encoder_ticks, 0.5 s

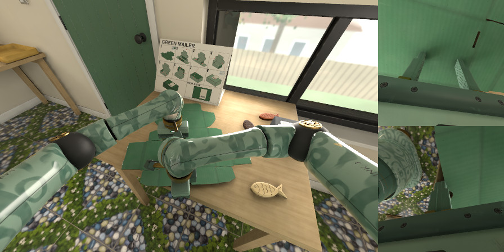R joints 83 9 -96 108 102 -107 41, 373 25 19, 5 0 -100, 100 6 5, 0. L joints 76 11 -71 70 112 -121 -81, 534 58 16, -17 -1 -99, -6 100 0, 59. Torso joints 250. Base. Head 0 46. Camera 183 0 506, 70 0 -71, 0 -100 0
2996,2154,961,3281,3204,830,2517,0,2912,2177,1237,2839,3317,668,1125,59,250,0,0,2048,2049,2568

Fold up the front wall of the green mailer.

3041,2144,934,3366,3105,772,2644,0,2904,2173,1237,2829,3310,674,1115,60,250,0,0,2048,2048,2570
